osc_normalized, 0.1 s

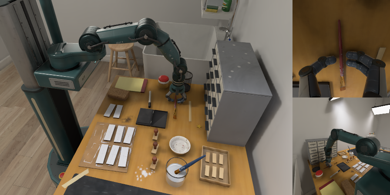R 584 103 3, 0 0 -100, 100 6 0, 18, tips 0 -16 108, 10 15 109, -10 16 109. Camera 580 -717 746, -14 74 -66, 98 19 0

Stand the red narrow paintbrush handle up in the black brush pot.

[0.002, -0.002, -0.004, 0.000, 0.000, 0.000, 0.66, 0.000, 0.000, 0.000, 0.000, 0.000, 0.000, 0.000, 0.000, 0.000]
